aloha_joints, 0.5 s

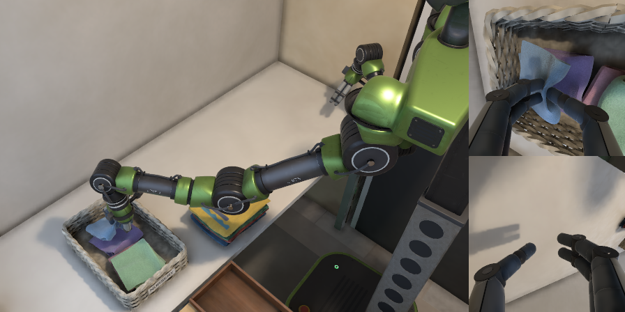R joints 35 1 126 2 -105 -129, 429 -373 937, 22 48 -85, -25 87 43, 30, tips 0 -24 146, 12 23 147, -12 23 147. L joints 33 49 49 -10 -112 -39, 650 573 915, 39 -3 -92, -92 5 -39, 2, tips 0 7 142, 12 -11 145, -12 -12 146. Torso joints 612. Base. Camera -140 978 2050, 44 -54 -72, -77 -64 1
[0.577, 0.856, 0.860, -0.182, -1.953, -0.688, 0.01, 0.000, 0.007, 0.142, 0.012, -0.011, 0.145, -0.012, -0.012, 0.146, 0.619, 0.025, 2.192, 0.044, -1.825, -2.257, 0.24, 0.000, -0.024, 0.146, 0.012, 0.023, 0.147, -0.012, 0.023, 0.147, 0.612, 0.000, 0.000, 0.000]

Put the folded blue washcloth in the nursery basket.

[0.585, 0.837, 0.870, -0.211, -1.966, -0.703, 0.00, 0.000, -0.015, 0.128, 0.012, 0.010, 0.135, -0.012, 0.010, 0.135, 0.619, 0.025, 2.192, 0.044, -1.825, -2.257, 0.24, 0.000, -0.024, 0.146, 0.012, 0.023, 0.146, -0.012, 0.023, 0.147, 0.612, 0.000, 0.000, 0.000]
